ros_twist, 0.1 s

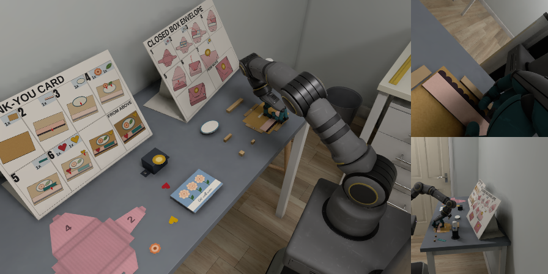R 387 -232 0, 0 0 -100, -99 13 0, 11, tips 14 23 90, 15 55 91, 5 37 63. Base. Camera 129 651 765, 38 -62 -69, -85 -52 0

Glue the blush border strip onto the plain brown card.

twist: {linear: {x: 0.001, y: 0.000, z: 0.089}, angular: {x: 0.00, y: 0.00, z: 0.00}}
gripper: {position: 0.014}
thumb: {thumb_x: 0.000, thumb_y: 0.000, thumb_z: 0.000}
index: {index_x: 0.000, index_y: 0.010, index_z: 0.000}
middle: {middle_x: 0.000, middle_y: 0.000, middle_z: 0.000}
cmd_vel: {linear: {x: 0.000, y: 0.000}, angular: {z: 0.00}}
